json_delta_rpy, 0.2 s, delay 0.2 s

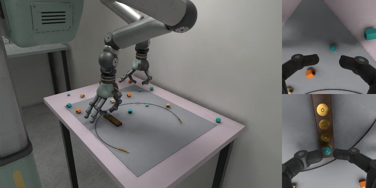R 266 1 26, -7 0 -100, -100 0 7, 14, tips 0 -18 129, 23 89 139, 0 13 130, -23 89 139. L 556 131 46, -5 5 -100, 65 -76 -7, 29, tips 0 25 129, 23 -103 129, 0 -22 130, -23 -102 129. Base. Camera -137 -668 487, 60 67 -43, 75 -66 2

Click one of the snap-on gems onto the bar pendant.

{"right": {"index": {"index_x": 0.0, "index_y": 2.8, "index_z": -2.5}, "ring": {"ring_x": 0.0, "ring_y": 2.8, "ring_z": -2.5}}}
